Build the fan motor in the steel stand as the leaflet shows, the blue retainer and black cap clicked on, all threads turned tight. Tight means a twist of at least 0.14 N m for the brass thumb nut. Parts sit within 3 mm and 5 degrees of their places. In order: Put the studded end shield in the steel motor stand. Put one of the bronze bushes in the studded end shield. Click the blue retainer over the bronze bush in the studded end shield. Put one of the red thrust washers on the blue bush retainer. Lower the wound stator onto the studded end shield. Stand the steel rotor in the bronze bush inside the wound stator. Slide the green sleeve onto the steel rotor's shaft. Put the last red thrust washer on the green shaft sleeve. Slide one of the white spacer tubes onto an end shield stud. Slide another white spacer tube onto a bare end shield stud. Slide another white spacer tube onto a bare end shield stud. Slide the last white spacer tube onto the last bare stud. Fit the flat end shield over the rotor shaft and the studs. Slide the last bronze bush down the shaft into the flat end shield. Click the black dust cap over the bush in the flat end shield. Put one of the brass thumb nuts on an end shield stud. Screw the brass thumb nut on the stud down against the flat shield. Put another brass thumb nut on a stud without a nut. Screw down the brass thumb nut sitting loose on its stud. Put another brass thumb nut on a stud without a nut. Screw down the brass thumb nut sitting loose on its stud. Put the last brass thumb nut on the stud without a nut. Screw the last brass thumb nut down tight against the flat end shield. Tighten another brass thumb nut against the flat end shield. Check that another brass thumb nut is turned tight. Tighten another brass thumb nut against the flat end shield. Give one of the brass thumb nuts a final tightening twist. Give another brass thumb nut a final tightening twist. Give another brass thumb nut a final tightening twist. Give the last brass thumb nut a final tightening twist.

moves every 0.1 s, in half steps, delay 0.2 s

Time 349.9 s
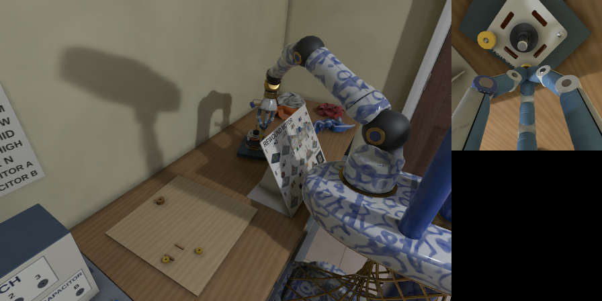C532 R548639531488599493500507600000t500493648i507503647m495504647e568539464

R500500500515386508500m505496497
R502500500515388508500
R500498500513388505500
R498500500513388505500
R500500500513390507500i494497497
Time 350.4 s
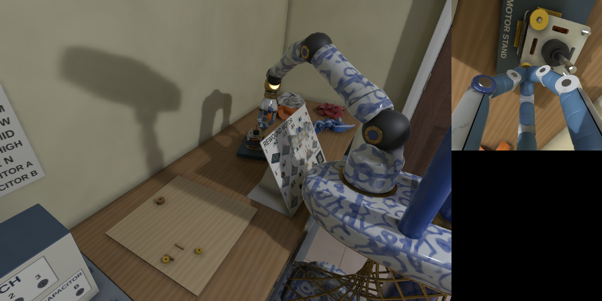C532 R548639531487599494417493556000t500492647i507503647m494504647e575537466

R502500500513390507500
R500500500513388507500
R500500500513388507500i495497497
R500500500515388508500
R500500500515388508500t500505497e521500507
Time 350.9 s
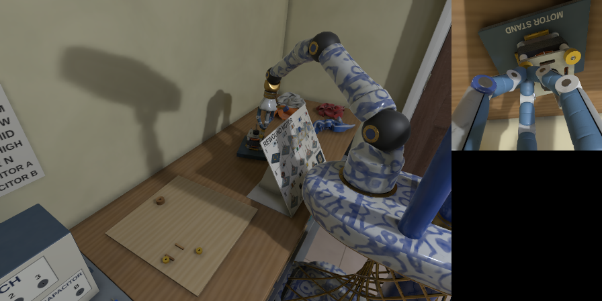C532 R548639531488599493419486442000t500492647i507503647m494504647e582536469

R500500500513388507500i495498497
R500502500513398505500
R502510500509438504500
R500516500502488500500
R498516500495544497500m505496497
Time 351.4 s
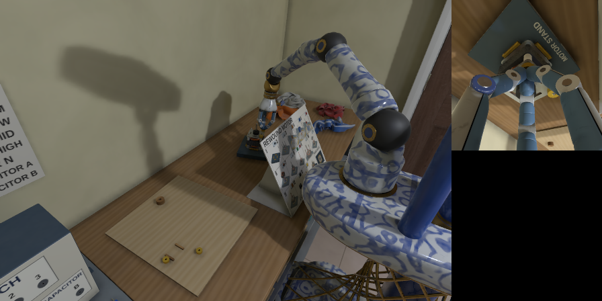C532 R548640531488599494507495400000t500492647i507503647m494504647e589537472

R498516500487592495500m504496497
R498514500485612494500t500507497i494497498m506495496
R498514500485614492500t500508496i492497496m508494495
R499514498485614492500i492497497
R499514498485614492500
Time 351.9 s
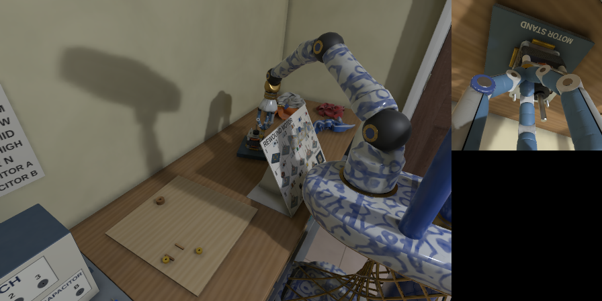C532 R548640531488599494446488417000t500492647i507502646m495504647e586537471

R499514498485614494500t500508497
R499514498485616494500i491496496m508494496
R497514497485616492500t500509497m509494496e462510489
R497516497483616492500
R497516497483616494500i490496495
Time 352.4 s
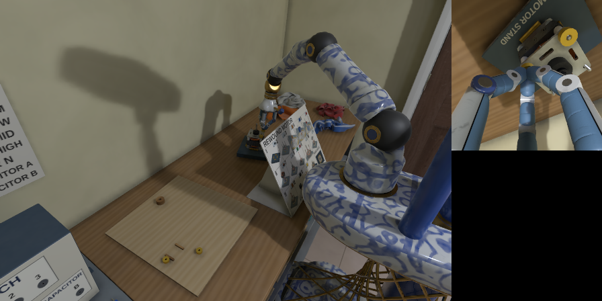C532 R549640531487599494401488510000t500493647i507503647m495504646e579537468

R497516497485614494500
R494516499485614492500
R494516499485616492500
R494516499485616494500
R494516499485614494500t500510495
